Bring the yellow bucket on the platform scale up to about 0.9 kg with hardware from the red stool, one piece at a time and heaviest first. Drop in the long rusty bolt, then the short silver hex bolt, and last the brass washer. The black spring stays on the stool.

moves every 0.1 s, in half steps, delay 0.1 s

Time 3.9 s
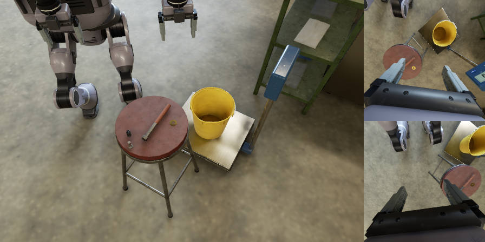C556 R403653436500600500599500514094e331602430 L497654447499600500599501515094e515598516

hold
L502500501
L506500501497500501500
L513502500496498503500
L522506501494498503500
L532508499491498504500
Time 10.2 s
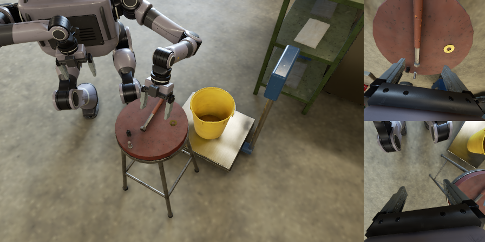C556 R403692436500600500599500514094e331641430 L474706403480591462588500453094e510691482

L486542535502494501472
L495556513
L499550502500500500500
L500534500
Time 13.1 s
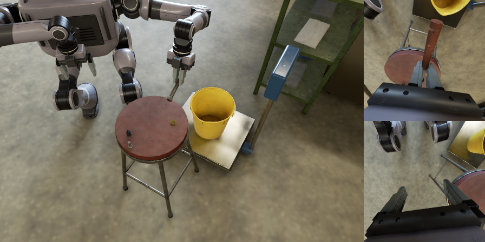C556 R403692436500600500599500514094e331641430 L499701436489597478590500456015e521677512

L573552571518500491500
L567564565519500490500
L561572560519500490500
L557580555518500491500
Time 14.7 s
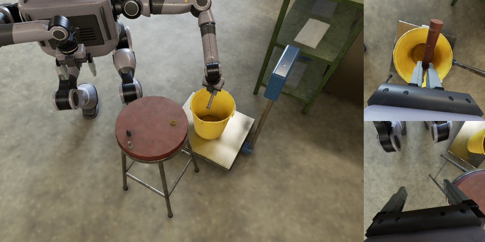C556 R403692436500600500599500514094e331641430 L540767476511597523590500456015e521674522

L498496499
hold
hold
L500514500
L500534500
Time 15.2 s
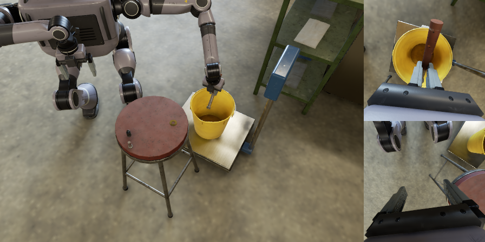C556 R403692436500600500599500514094e331641430 L541767476511597523590500456015e521674522

L500556500
L500566500501502498500
L500574500
L500574500
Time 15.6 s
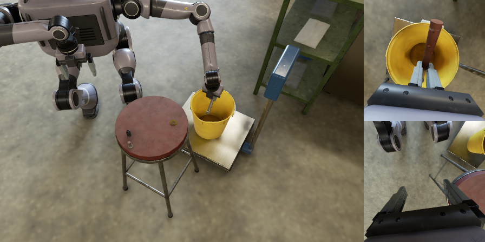C556 R403692436500600500599500514094e331641430 L540781476511597523590500456015e521682520

L500572500
L499572502
L499572502e481554472
L500570500
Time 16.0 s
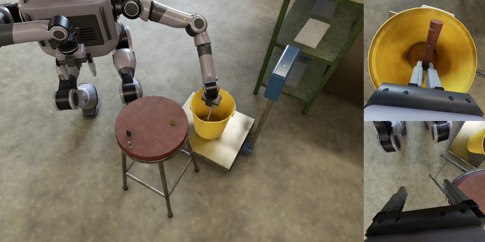C556 R403692436500600500599500514094e331641430 L540798476511597523590500456015e517695516

L501556498
L499544502500500500530
L500522500
hold
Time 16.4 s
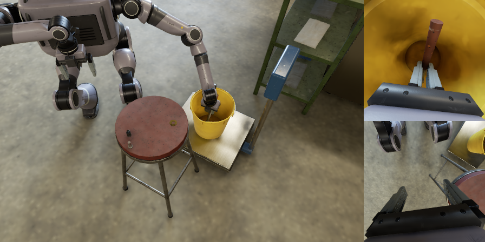C556 R403692436500600500599500514094e331640430 L540810476511597523590500456015e512705511

hold
hold
hold
hold
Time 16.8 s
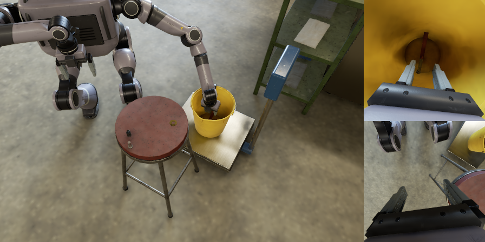C556 R403692436500600500599500514094e331640430 L540809476511597523590500456045e512706510

hold
L500478500
L500454500
L501424498
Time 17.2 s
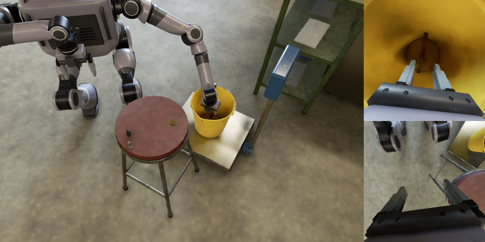C556 R403692436500600500599500514094e331641430 L540806476511597523590500456045e513704511

L499406497
L497396494
L490394488
L484396483
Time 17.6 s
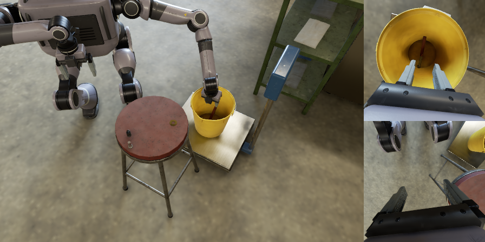C556 R403692436500600500599500514094e331640430 L540786475512597523590500456045e519690517

L480398478
L474402468498498504500
L471404462495500504500
L464410456494500503500
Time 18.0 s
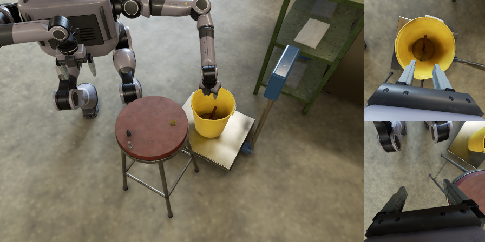C556 R403692436500600500599500514094e331640430 L535763470511597522590500456045e521677521

L459414453494500503500
L458416451495500504500
L457416448496500503490
L456418447496500503500
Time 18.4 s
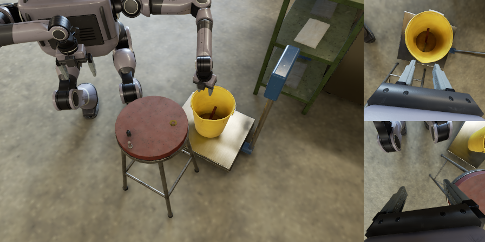C556 R403692436500600500599500514094e331640430 L526744460509598517590500455045e522673521

L456418447495500504500
L454420446495500504500
L450424442494500503500e493528440
L447430438494500503500e490522429
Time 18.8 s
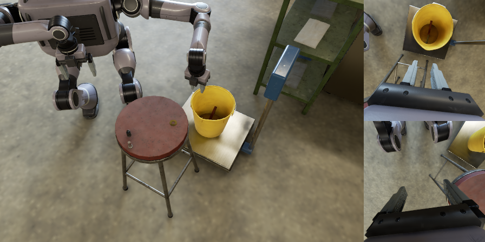C556 R403692436500600500599500514094e331640430 L516726448507599514589500455035e521679514

L444434434494502503500e487510423
L442442431e484494419
L436450428496500503500e481480417
L435458422494500503500e477474420
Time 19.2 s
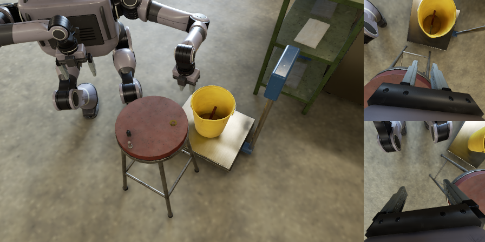C556 R403692436500600500599500514094e331640430 L504712434505599510589500454035e518681497

L433464421494500503500e471478423
L432474419494500503500e467470426
L430482418494502503500e464460431
L430490418494502503500e459460433
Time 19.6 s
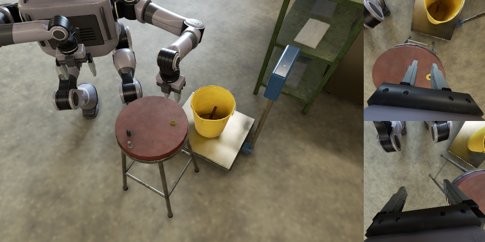C556 R403692436500600500599500514094e331641430 L489705417503600506589500454035e512675480

Re498498499 L429496417494500503500e452462434
L430502415492500502500e445474437
L430504418e436488437
L430506418494502503500e426494431
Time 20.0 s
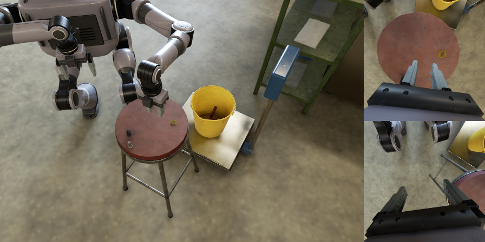C556 R403692436500600500599500514094e331641430 L474704399501600502589500454035e501667465

L429506417494502503500e420494442
L430508418494500503500
L433508421495500502500
L446506435495502502500
